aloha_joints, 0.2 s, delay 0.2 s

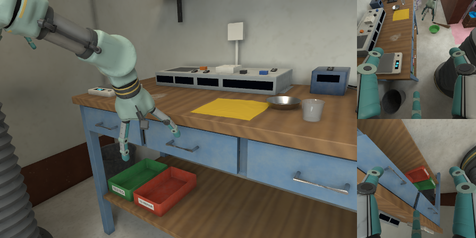R joints 54 96 -82 94 -83 45 37, 381 -587 137, 42 16 -89, -45 89 -5, 142, tips 0 -82 146, 71 41 147, -71 40 146. L joints 69 35 -30 116 -115 111 -112, 441 73 442, 10 -75 -65, -91 -33 25, 142, tips 0 82 147, 71 -41 147, -71 -41 147. Torso joints 297. Camera -47 -1042 380, 74 59 -32, 61 -79 -6
[1.205, 0.613, -0.516, 2.030, -1.999, 1.930, -1.961, 1.00, 0.000, 0.082, 0.147, 0.071, -0.041, 0.147, -0.071, -0.041, 0.147, 0.950, 1.684, -1.431, 1.646, -1.453, 0.783, 0.654, 1.00, 0.000, -0.082, 0.146, 0.071, 0.041, 0.147, -0.071, 0.040, 0.146, 0.297]

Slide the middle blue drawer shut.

done
